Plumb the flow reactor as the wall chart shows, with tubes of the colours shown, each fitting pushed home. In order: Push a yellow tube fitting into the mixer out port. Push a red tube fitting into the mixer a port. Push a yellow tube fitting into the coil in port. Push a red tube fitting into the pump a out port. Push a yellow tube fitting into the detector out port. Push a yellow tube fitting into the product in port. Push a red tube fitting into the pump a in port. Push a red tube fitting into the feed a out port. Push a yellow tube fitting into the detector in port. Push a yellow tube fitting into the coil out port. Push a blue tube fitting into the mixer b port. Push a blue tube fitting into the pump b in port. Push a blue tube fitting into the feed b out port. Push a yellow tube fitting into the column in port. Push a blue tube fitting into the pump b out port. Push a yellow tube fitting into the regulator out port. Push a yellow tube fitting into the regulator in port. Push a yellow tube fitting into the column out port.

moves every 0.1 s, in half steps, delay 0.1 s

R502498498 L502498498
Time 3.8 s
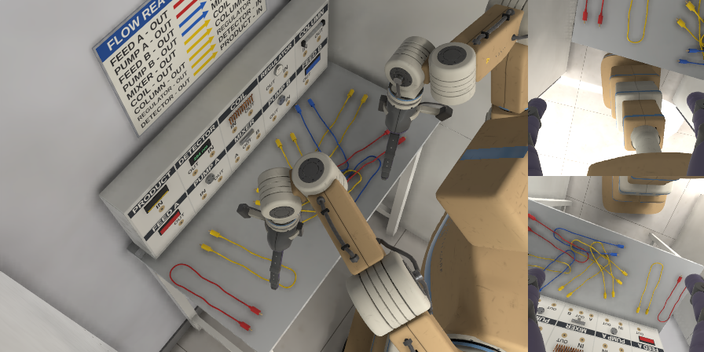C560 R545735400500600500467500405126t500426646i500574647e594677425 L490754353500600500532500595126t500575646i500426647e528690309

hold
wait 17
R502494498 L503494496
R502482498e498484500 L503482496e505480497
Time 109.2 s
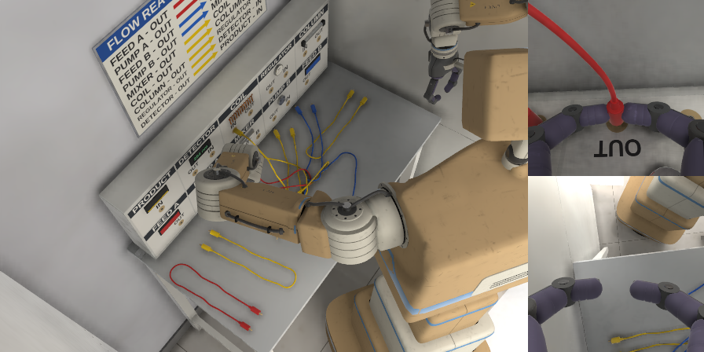C560 R591792472514598485427500431022t500480630i500519630e624702455 L443841440461587531439500421008t500512629i500488630e457742378

L488492510
L486492511
L486490511
L483490513
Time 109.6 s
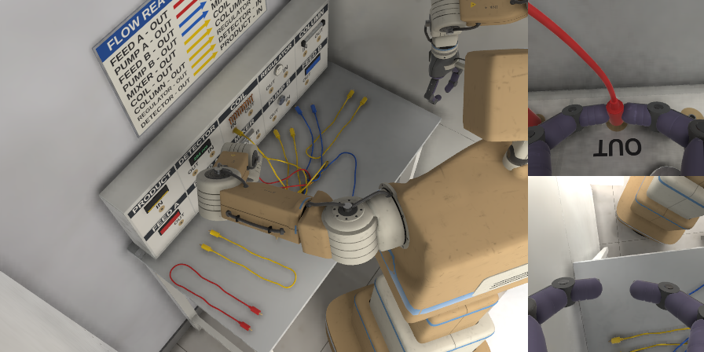C560 R591792472514598485427500431022t500480630i500519630e624702455 L442841441461587530438500421007t500512629i500488630e457743379

L481490515
L481488515
hold
L490490508
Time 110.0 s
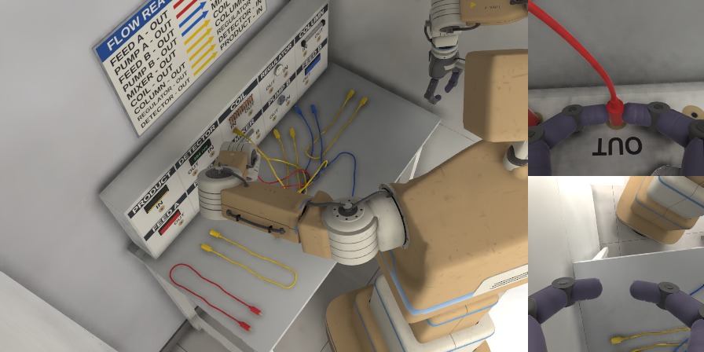C560 R591792472514598485427500431022t500480630i500519630e624702455 L441841441461587530438500421008t500512629i500488630e458743379

L493492505
hold
hold
hold
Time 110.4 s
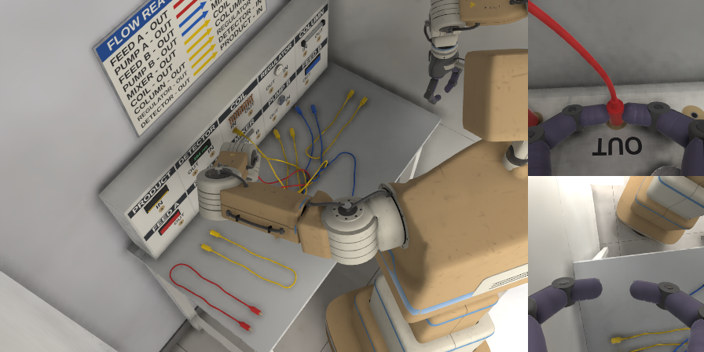C560 R591792472514598485427500431022t500480630i500519630e624702455 L441841441461587531438500421008t500512629i500488630e457743379

L498492502t500490493i500517490
L502490498t500500499i500501500
L505484495t500502500i500498500
L510476492500500500500t500504500i500496500
L516466481t500507501i500494500
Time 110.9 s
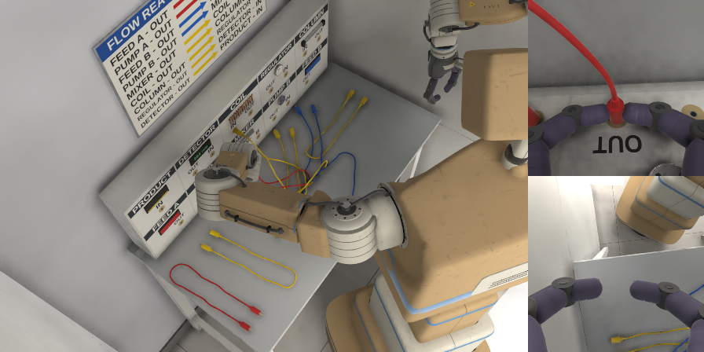C560 R591792472514598485427500431022t500480630i500519630e625701455 L441840441460586531439500421010t500514629i500487630e456741378

L523460468t500505500
L524462441500496500500t500503500e479474469
L522468419498492498500t500501500
L517478403498488498500
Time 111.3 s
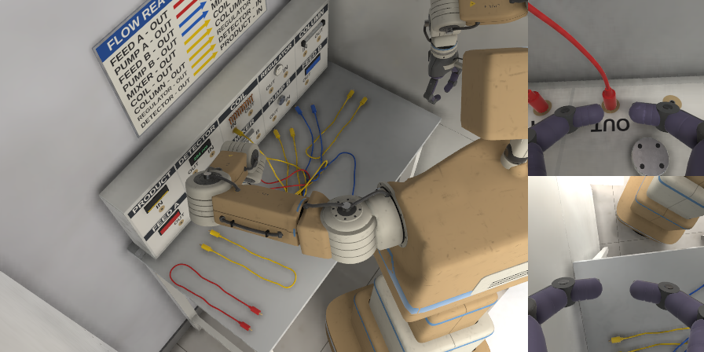C560 R591792472514598485427500431022t500480630i500519630e625701456 L445834435460587531439500421021t500519630i500482630e453738373

L514490399496488497500
L510498396496490497500
L504504395496490497500
L490516406498488498500
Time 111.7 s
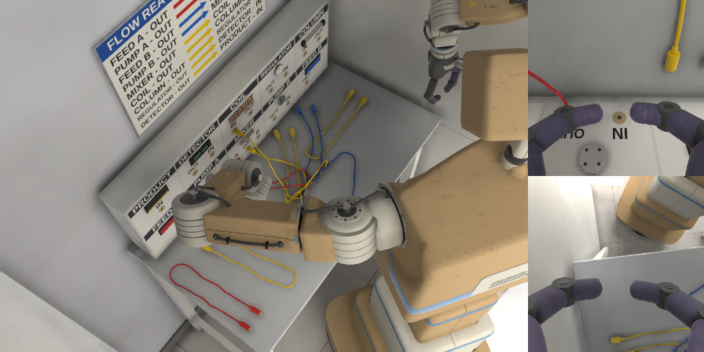C560 R591792472514598485427500431022t500480630i500519630e625701455 L447832412460588526446500416022t500520630i500481630e448735356

L477530420498490498500
L468534453498492498500
L469530482
L480518498500498500500
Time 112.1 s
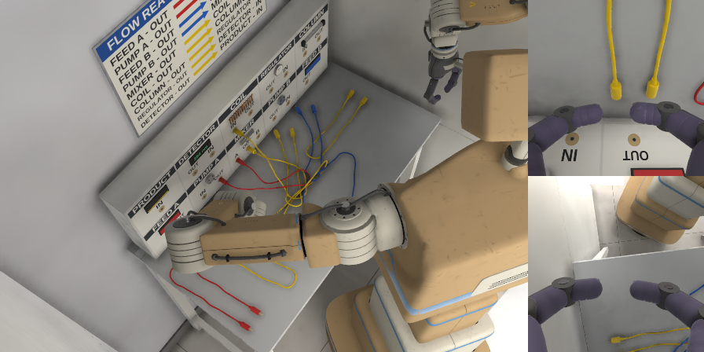C560 R591792471514598485427500431022t500480630i500519630e625702455 L443837399460589522451500413022t500520630i500481630e447735348

hold
hold
L502494498
hold
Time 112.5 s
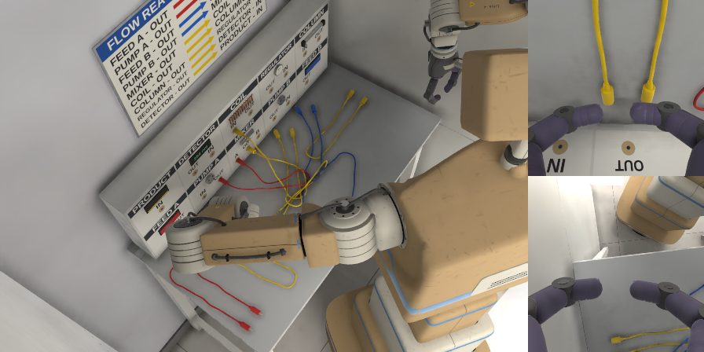C560 R591792472514598485427500431022t500480630i500519630e625702456 L441840399460589522452500412022t500520630i500481630e448736348

hold
L504498501
hold
hold
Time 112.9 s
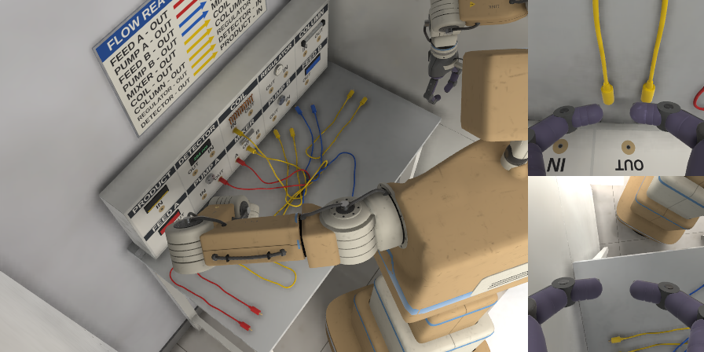C560 R591792472514598485427500431022t500480630i500519630e625702455 L441840399460589522452500412022t500520630i500481630e448736348

L504496499
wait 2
L493518517
L481538533e509522549
L481542533
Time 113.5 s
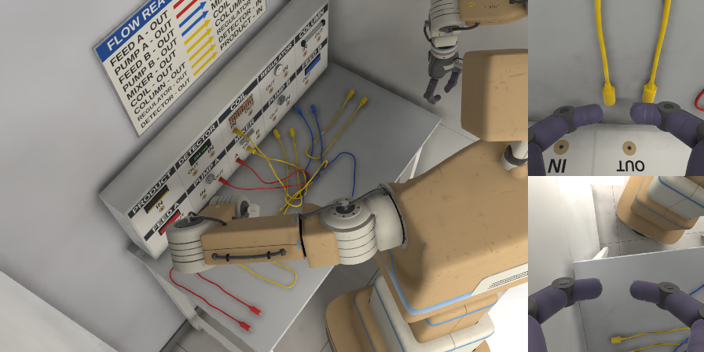C560 R591792472514598485427500431022t500480630i500519630e625702456 L440841400460589522452500412022t500520630i500481630e448737350

L486530522
L495518507
L500508498
L501504494
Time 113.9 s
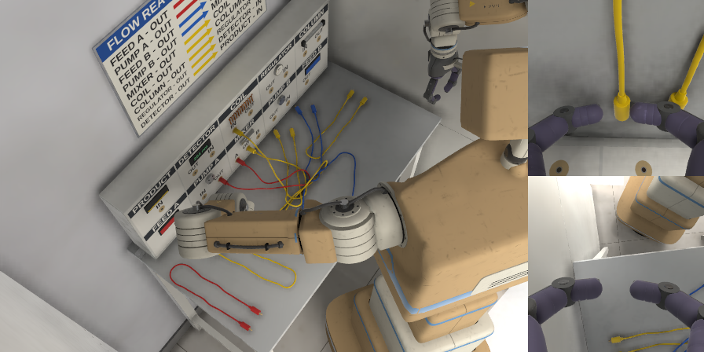C560 R591792472514598485427500431022t500480630i500519630e625701456 L437849405460589522452500412022t500520630i500481630e450741357

L501502494
hold
L502498498
hold
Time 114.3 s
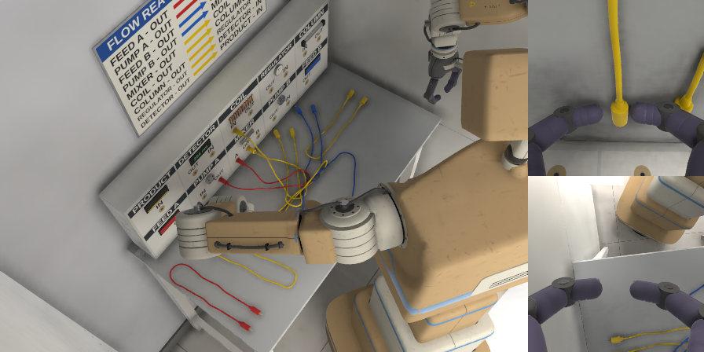C560 R591792472514598485427500431022t500480630i500519630e625701456 L436850405460589522452500412022t500520630i500481630e450741357

hold
L501498496t500495501i500504501
hold
Lt500495500i500505500
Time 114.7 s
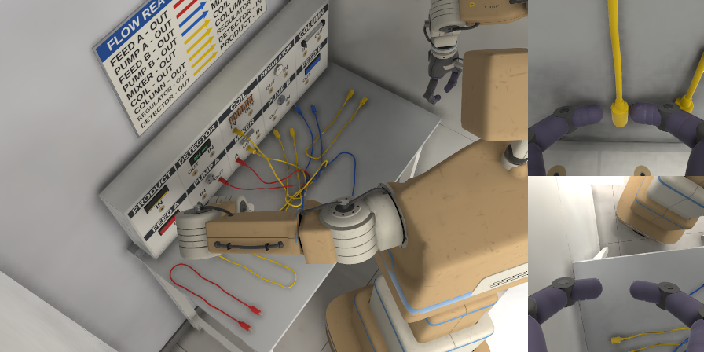C560 R591792472514598485427500431022t500480630i500519630e625701456 L436850404460589522452500412017t500517630i500483630e450741357

Lt500497500i500505500
Lt500497500i500505500
Lt500499499i500505498
Lt500491494i500516490
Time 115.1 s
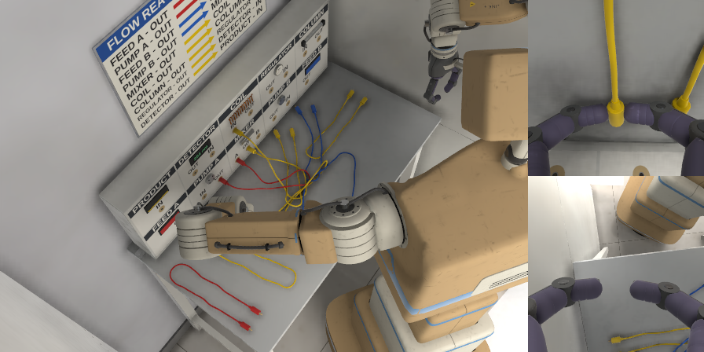C560 R591792472514598485427500431022t500480630i500519630e625701455 L436850404460589522452500412010t500514630i500487631e450741357

Lt500484488i500526480
Lt500486490i500522484
Lt500488493i500519488
L505492497t500491495i500515492
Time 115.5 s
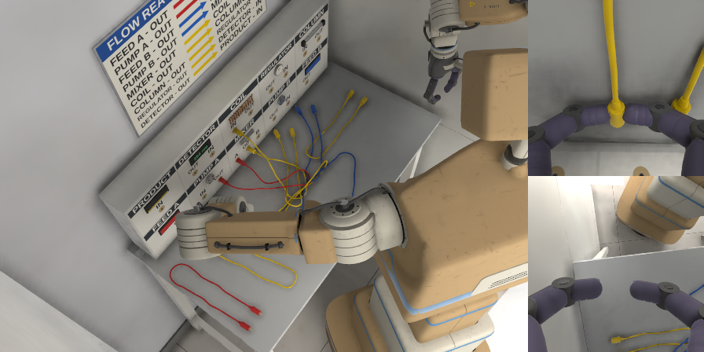C560 R591792472514598485427500431022t500480630i500519630e625701456 L436850404460589522452500412008t500513629i500489629e450741357

L509486494
L514472491
L519460487500502500500
L521438486500504500500
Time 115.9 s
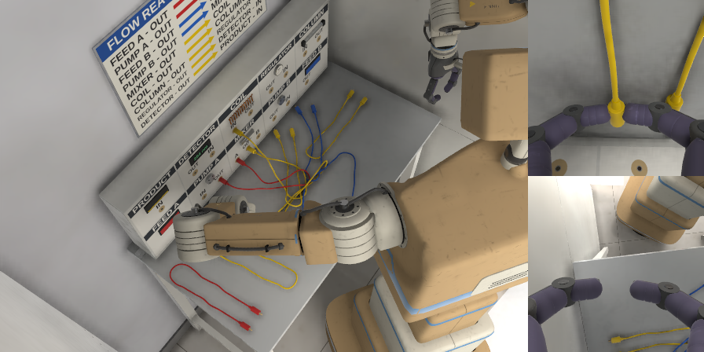C560 R591792472514598485427500431022t500480630i500519630e625701456 L438846403460589522452500412008t500513629i500489630e449739354

L525416487500506500500i500516490
L525398497500508500500
L522392514500510500500t500488493i500519488
L517392536500510500500t500486491i500522485
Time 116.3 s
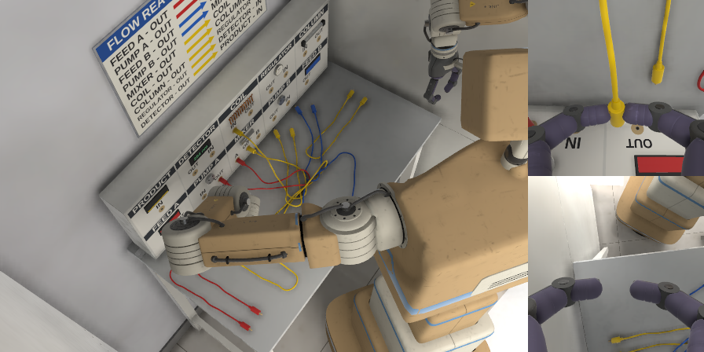C560 R591792472514598485427500431022t500480630i500519630e625701456 L443827402462589525447501415007t500513629i500489630e447731346

L514396552500510500500t500484490i500524482
L502414564498510502500t500483488i500527479e499474547
L482436572498508502500t500481486i500529476e498476551
L467462565500506500500
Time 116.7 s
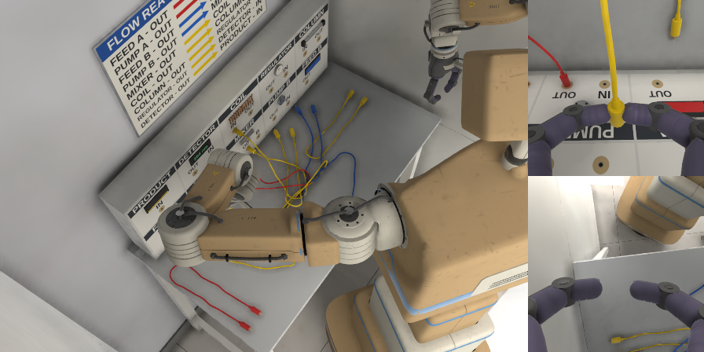C560 R591792472514598485427500431022t500480630i500519630e625702455 L443810415463589527441500419007t500513629i500489630e446725352

L466486548500504500500t500480486i500530476
L477498526t500482488i500528479
L490498510t500485490i500525483
Lt500488493i500520487
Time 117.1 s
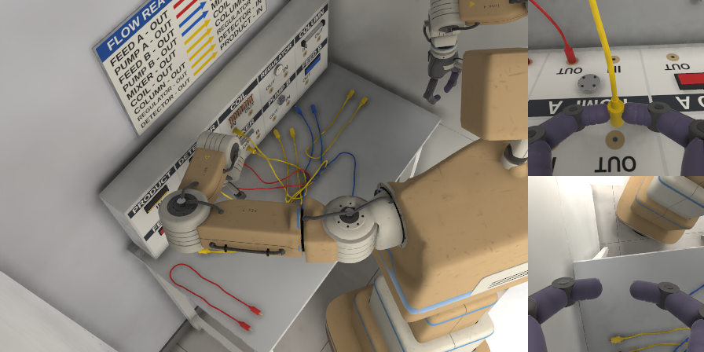C560 R591792472514598485427500431022t500480630i500519630e625701456 L437809422464589527440500420007t500512629i500488630e447725355

Lt500491495i500516490
hold
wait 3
L504498499
hold
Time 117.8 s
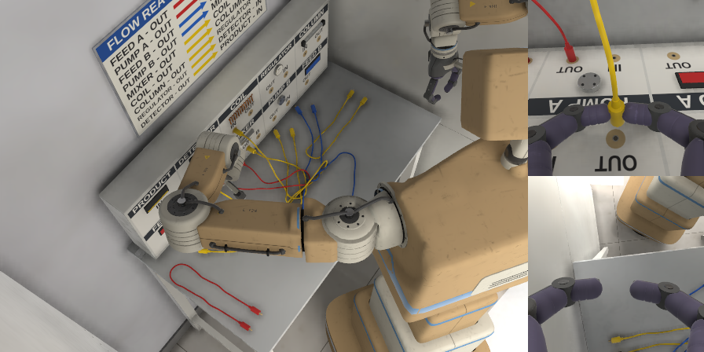C560 R591792472514598485427500431022t500480630i500519630e625701456 L437809422464589528439500420007t500513630i500489631e447725355

hold
hold
L495490507498502498500
L487484516
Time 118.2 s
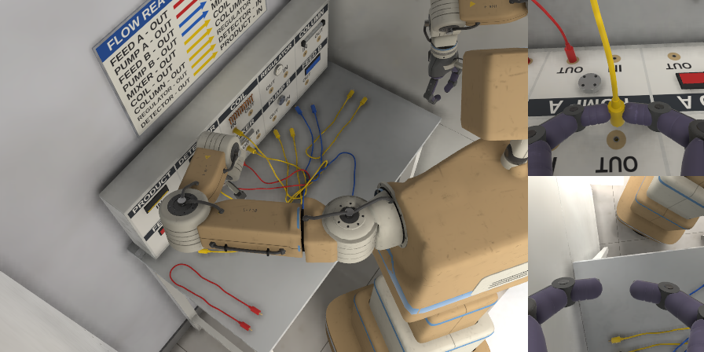C560 R591792472514598485427500431022t500480630i500519630e625701456 L437809422464589527439500421007t500513630i500489631e447725356

L484486517
L487492514
L488494510
L488494508
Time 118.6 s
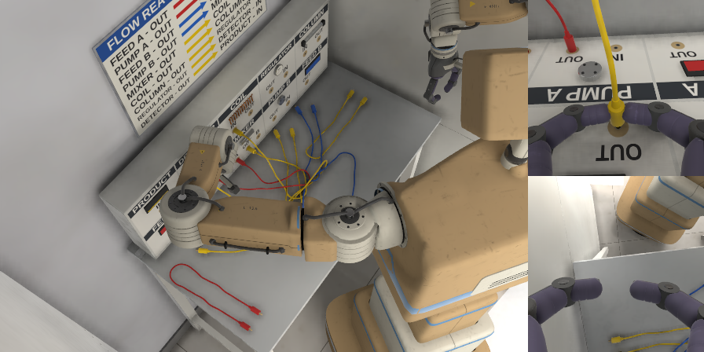C560 R591792472514598485427500431022t500480630i500519630e625701456 L433807426465590527439500421007t500513630i500489631e447724358

L493494505
Lt500489494i500518489
Lt500487492i500521486
L498496502500500500500t500485490i500523483
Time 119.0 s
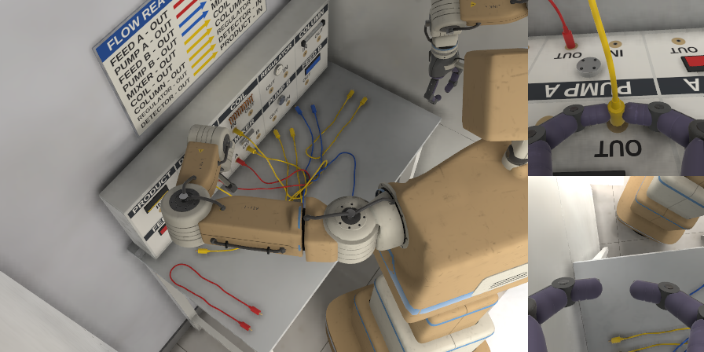C560 R591792472514598485427500431022t500480630i500519630e624701455 L432807426465590527439500421007t500513630i500489631e447724358

Lt500483489i500526480
Lt500482487i500528477
Lt500480485i500530474
hold
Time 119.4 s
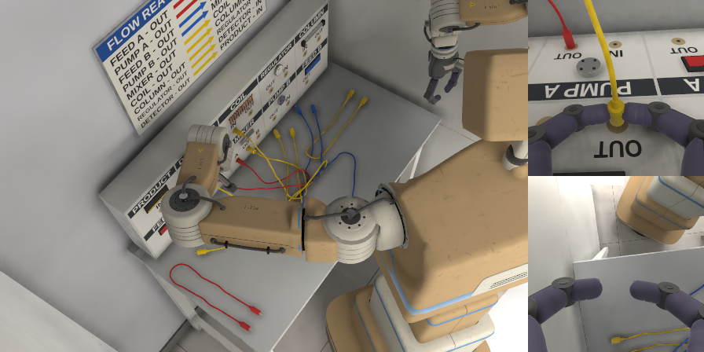C560 R591792472514598485427500431022t500480630i500519630e624702455 L432807426466590527438500421007t500512630i500489630e447724358

L497496504
L495496505
L493494507
L490494508
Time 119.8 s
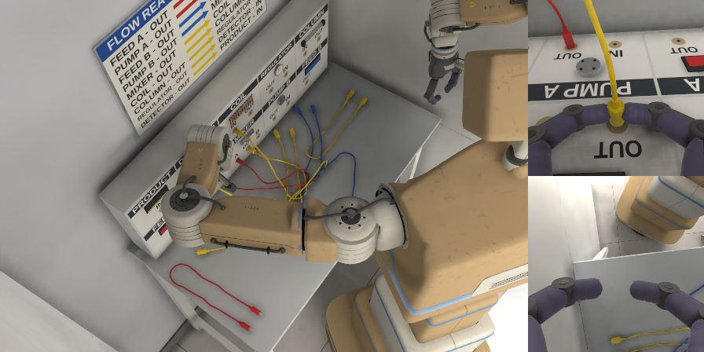C560 R591792471514598485427500431022t500480630i500519630e624702455 L432807426466590527438500421007t500512629i500488630e447724358

L488494510
L488494510
L486492511
L483492513
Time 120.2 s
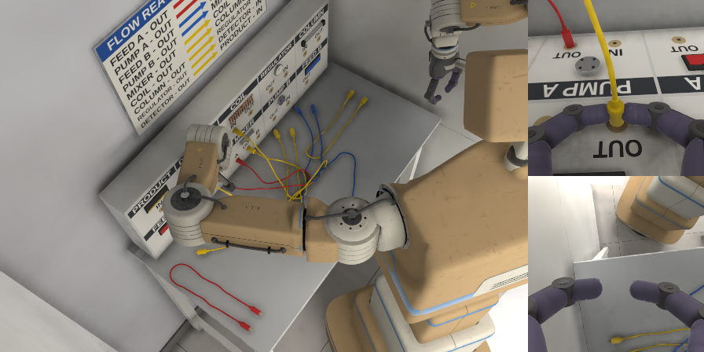C560 R591792471514598485427500431022t500480630i500519630e624702455 L432808427466590526438500421007t500512629i500488630e447724359

L483492515
L488492510
hold
L493492507
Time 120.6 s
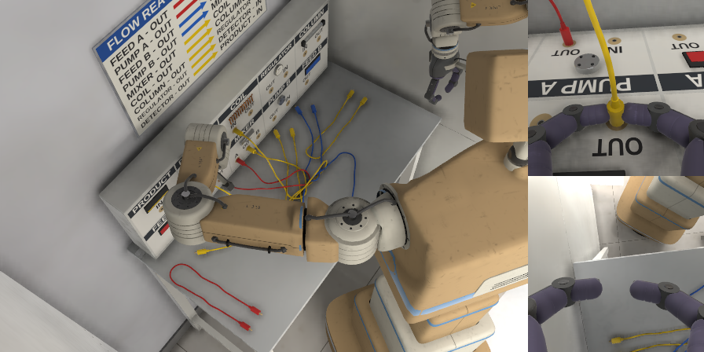C560 R591792471514598485427500431022t500480630i500519630e624702455 L431808427466590526438500421007t500512629i500488630e447725359

L495492505
hold
hold
hold
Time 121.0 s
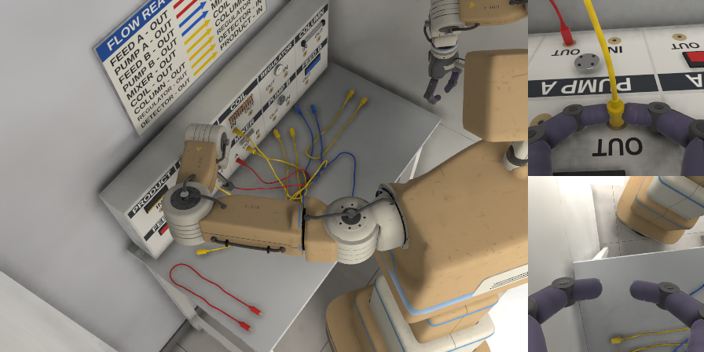C560 R591792472514598485427500431022t500480630i500519630e624702455 L431808427466590527438500421007t500512629i500488630e447724359

L500492502t500483488i500527480
L504492499t500492496i500513493
L509484496t500501500i500500501
L515474495t500503500i500498500
L530464502t500505499i500495499
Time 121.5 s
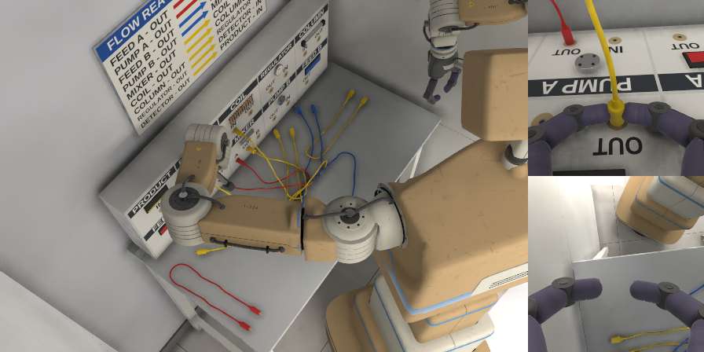C560 R590792472515598485427500431022t500480630i500519630e624702455 L431807427465590527439500421008t500513630i500488631e447724358

L551460510500498500500t500507500i500492499
L574464529500494500500t500505500i500494500e514480564
L593472545500488500500t500502500e527470599
L603484549500486500500e542460618
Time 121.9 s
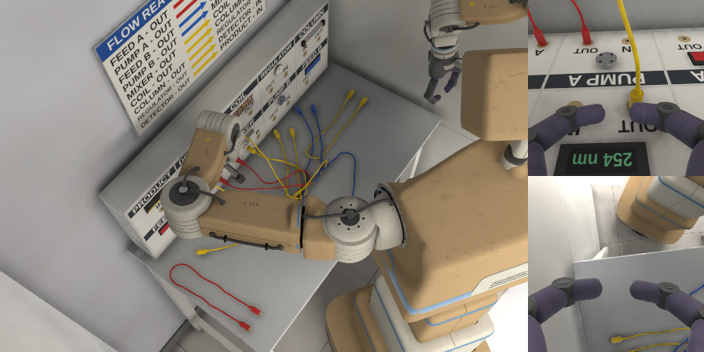C560 R591792472514598485427500431022t500480630i500519630e625701456 L442800431465590527441501419022t500520630i500482630e450720369

L597498533500484500500e550458608
L564522488500482500500e534470564
L523544437500480500500e508496514
L489556408500480500500t500500501e485520475
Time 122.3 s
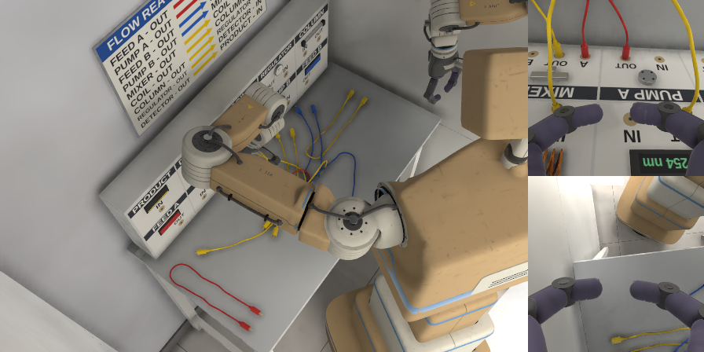C560 R591792472514598485427500431022t500480630i500519630e625701455 L457801436461589523449500414022t500520629i500481630e456714382

L474558403500478500500e479530461
L468558404500476500500
L471554409500474500500
L471554407500472500500
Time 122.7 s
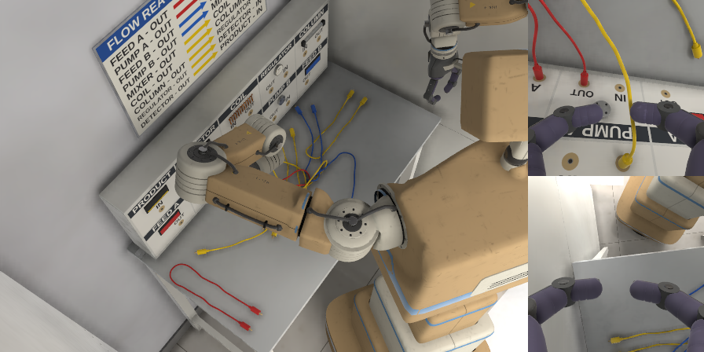C560 R591792472514598485427500431022t500480630i500519630e625702455 L452814414458589516465500406022t500520630i500481630e451721373

L469554408500470500500
L465556410500466500500
L461556417500462500500e493538454
L454558432500458502500e494544460
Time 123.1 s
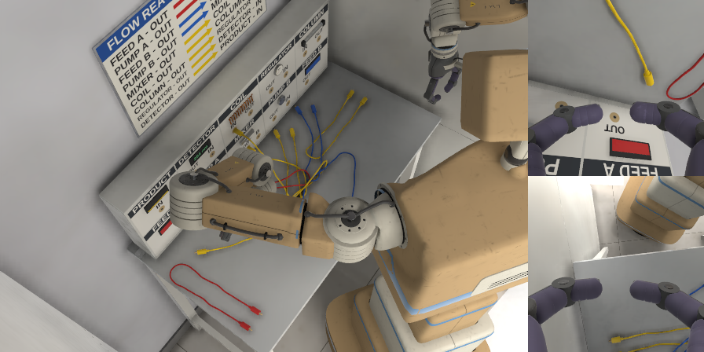C560 R591792472514598485427500431022t500480630i500519630e625702455 L446825398456589508484500401022t500520630i500481630e449726365

L446560444500458502500e501540476
L450550466500464500500e503528494
L458534484502474500500e505516507
L479516494502486500500
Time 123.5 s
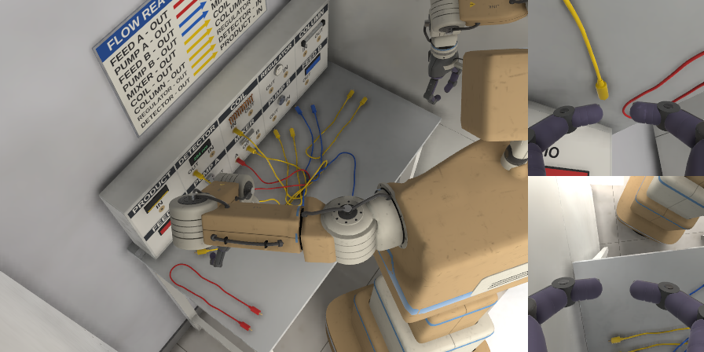C560 R591792472514598485427500431022t500480630i500519630e625702456 L435837386455589494512500401022t500520630i500481630e448734359

hold
hold
hold
L494516509500506500500t500499500
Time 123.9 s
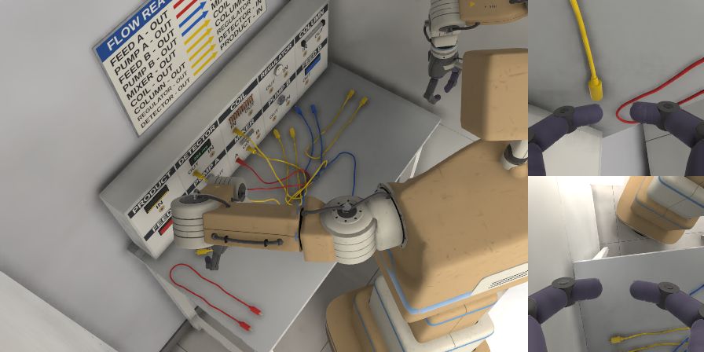C560 R591792472514598485427500431022t500480630i500519630e625701456 L432840386455589492519501402022t500520630i500481630e449734360

L484534519500510500500t500496498i500506498
L482538519500510500500t500499500i500501500
L487530516500506500500t500495498i500508497
L492522511t500500501i500499501
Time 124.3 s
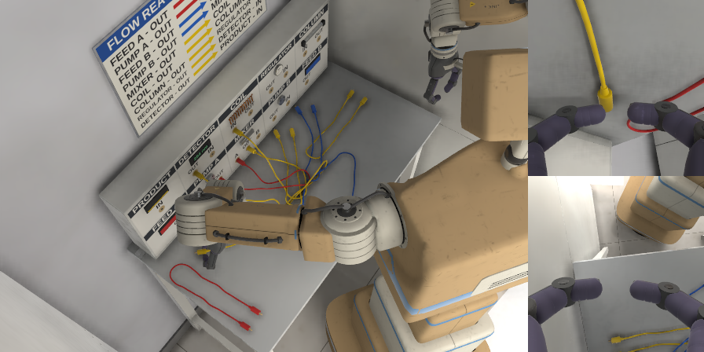C560 R591792472514598485427500431022t500480630i500519630e625701456 L429846389455589494514500401017t500517629i500484630e450738362

L495516505
Lt500502501
hold
L502498498
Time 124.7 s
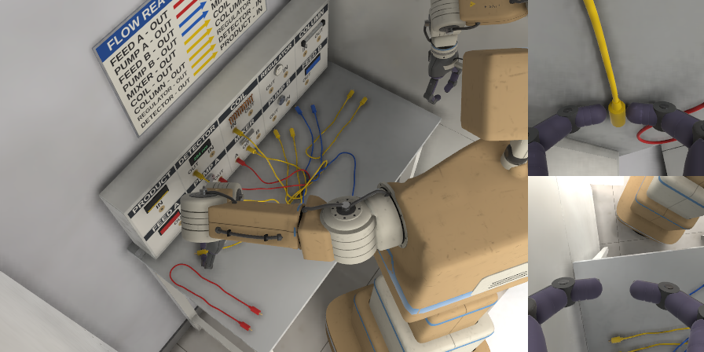C560 R591792472514598485427500431022t500480630i500519630e625701456 L428850391455589494513500401016t500517630i500484630e451740365

hold
Lt500495501i500504501
hold
Li500505500
Lt500498498i500505497
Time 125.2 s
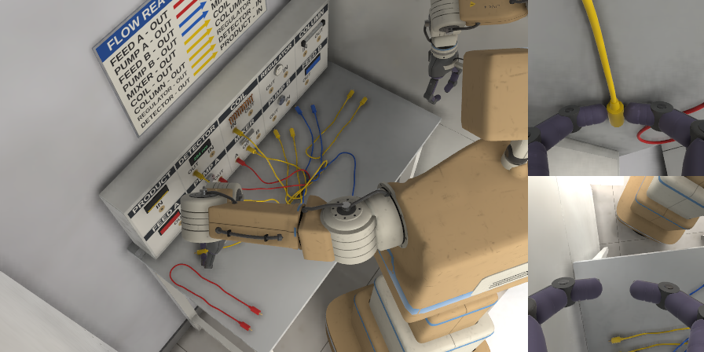C560 R591792472514598485427500431022t500480630i500519630e625701455 L428850391455589494513500401011t500513630i500486631e451740365

Lt500491493i500517489
Lt500484488i500527480
Lt500486491i500523484
Lt500488494i500519489
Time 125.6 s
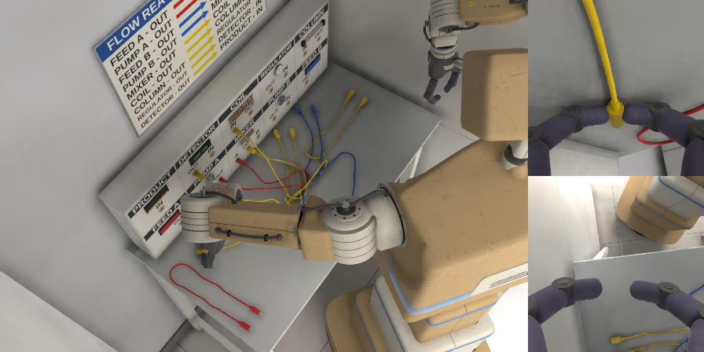C560 R591792472514598485427500431022t500480630i500519630e625701456 L428850390455589494513500401008t500512629i500488629e451740365

Lt500492496i500514493
hold
Lt500492495i500514492
hold
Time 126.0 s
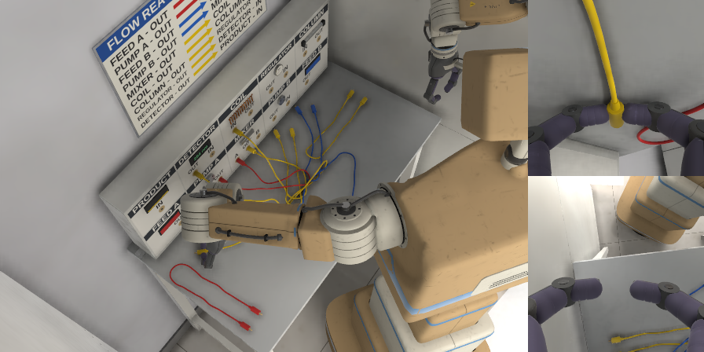C560 R591792472514598485427500431022t500480630i500519630e625701456 L428850391455589494513500401008t500512629i500488630e451740365

hold
L507490495
L512480492500502500500
L517464487500506500500
L522450484500512500500
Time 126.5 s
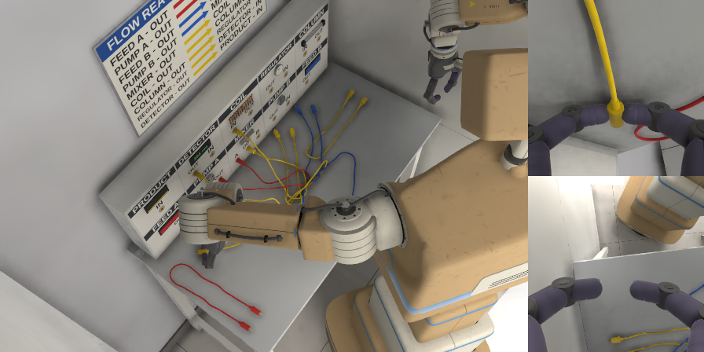C560 R591792472514598485427500431022t500480630i500519630e625701456 L429848390455589495512500401008t500512629i500488630e450739364

L522426482500526502500
L520408481500540502500t500490494i500517490
L509396487500548500500t500488492i500520487
L497392493500550500500t500486490i500523484
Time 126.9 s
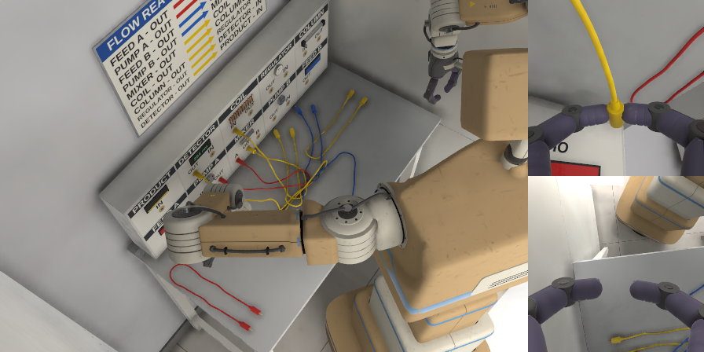C560 R591792472514598485427500431022t500480630i500519630e625701456 L433830387455589506487500401008t500512629i500488630e446729345

L485392503500552500500t500484489i500525482
L473400513500550502500t500482487i500528479
L454426528498548502500t500481486i500529477
L441452539498544502500t500480486i500530477
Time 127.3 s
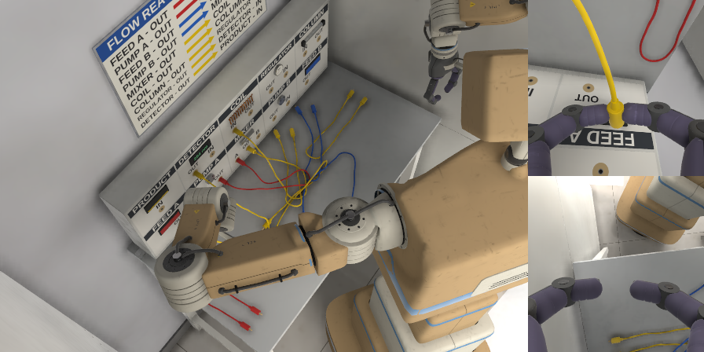C560 R591792471514598485427500431022t500480630i500519630e625702456 L429812389459589520457501410007t500512629i500488630e449724328

L443478540500532500500
L457492530502520500500
L478498516t500482487i500528478
Lt500483487i500528479
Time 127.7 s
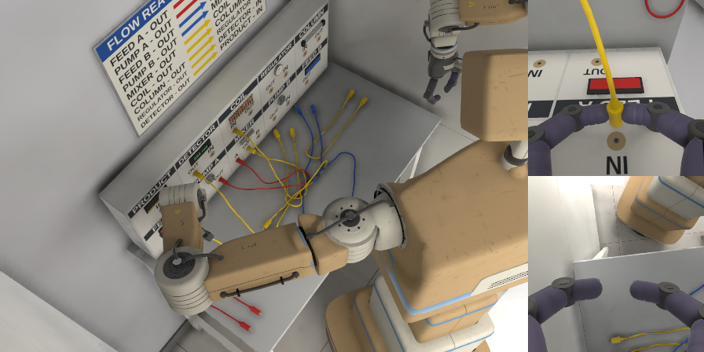C560 R591792472514598485427500431022t500480630i500519630e625702456 L418809396464589528439500420007t500512629i500488630e449723326

L502496498t500486490i500523484
Lt500489493i500518488
L500496500t500491495i500516491
L493492507497502495500
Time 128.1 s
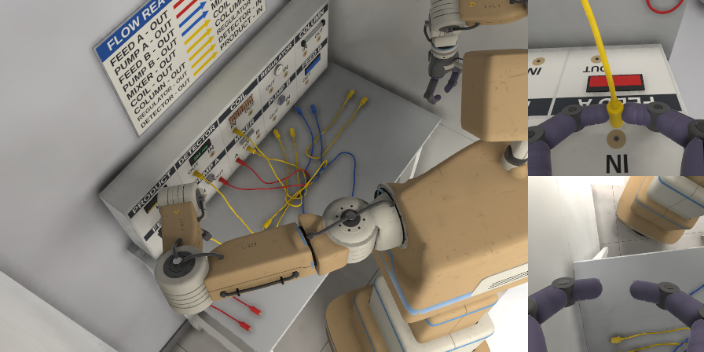C560 R591792472514598485427500431022t500480630i500519630e625702456 L418809396464589528439500421007t500512629i500488630e449723327

L485486513493504493500
L485488515
L487492512496502497500
L490494510
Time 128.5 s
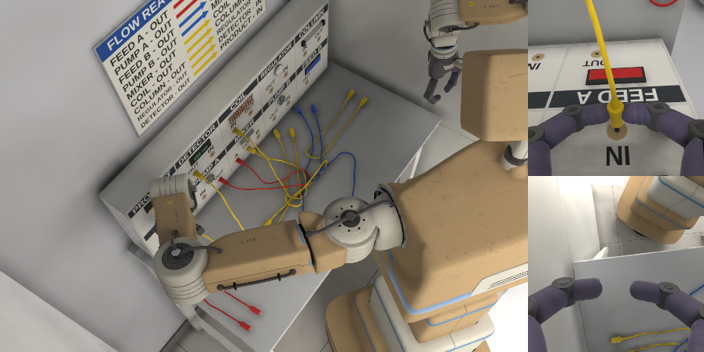C560 R591792472514598485427500431022t500480630i500519630e625702456 L414808399468591526438500422007t500512630i500488630e448723331

L490494510
L495496507
Lt500490493i500517489
L498496502t500488492i500520487
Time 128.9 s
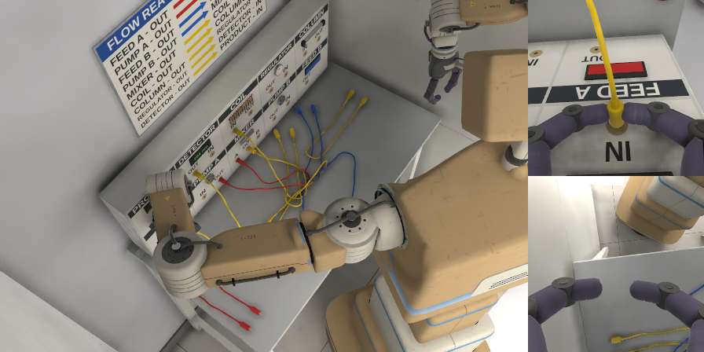C560 R591792471514598485427500431022t500480630i500519630e625702456 L413808400468591525437500422007t500512630i500488630e447723334

Lt500486490i500523484
L498494502t500483488i500527480
L495494503t500481486i500529477
L493494507i500530475
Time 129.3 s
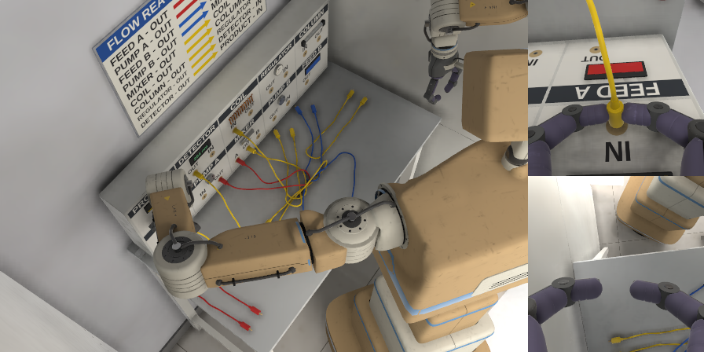C560 R591792472514598485427500431022t500480630i500519630e624702455 L413808400469592525437500422007t500512629i500488630e447723334

L492494509
L490492510t500481486
L488492510
L486492511
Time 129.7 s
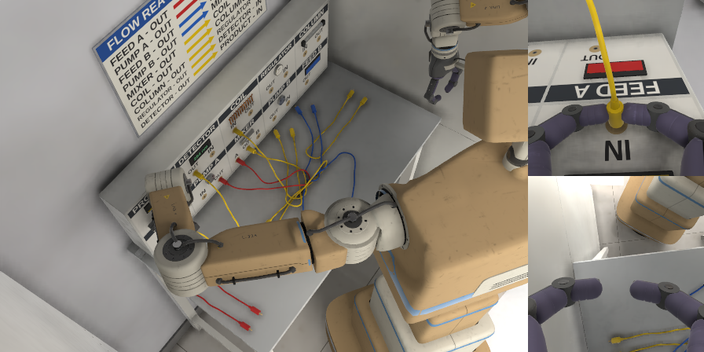C560 R591792471514598485427500431022t500480630i500519630e624702455 L412807401469592525437500422007t500512629i500488630e447723335

L487492512
L488492510
L487490512
hold
